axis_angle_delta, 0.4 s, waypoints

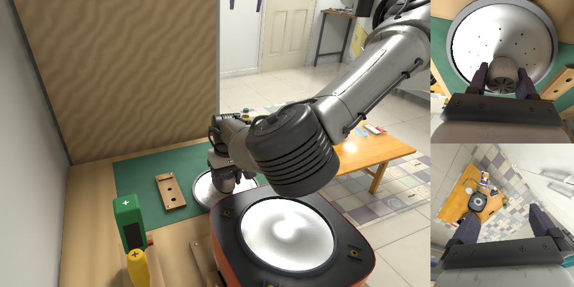R 473 -339 411, 6 7 -100, 100 6 7, 94. L 393 268 37, 0 0 -100, 80 60 0, 52. Base. Camera 257 856 558, 23 -80 -55, -96 -27 -1

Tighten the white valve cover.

right position: 0.0 0.0 0.0
left position: 0.0 0.1 -0.2; rotation: 0.00 0.00 -1.00 51.0; gripper: 4.2
base: 0.0 0.0 0.0
